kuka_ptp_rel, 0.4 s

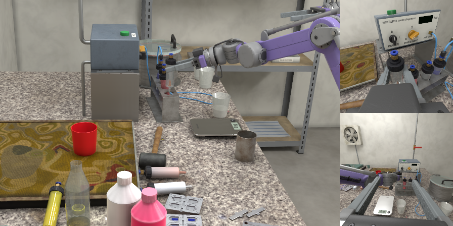R joints 32 -15 96 90 81 88, 415 -173 391, 65 75 -11, 75 -66 -9, 80. L joints -16 29 107 -72 45 82, 708 125 199, 82 44 -35, 47 -88 0, 30. Torso joints 253. Camera -332 1458 755, 56 -73 -40, -78 -63 4

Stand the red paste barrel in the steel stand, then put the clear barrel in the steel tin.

R: PTP_REL {A1 0.00, A2 -0.06, A3 -0.03, A4 0.00, A5 0.00, A6 -0.02}
L: PTP_REL {A1 -0.17, A2 -7.56, A3 -4.89, A4 1.28, A5 0.25, A6 -0.74}
L: GRIP(20.0)
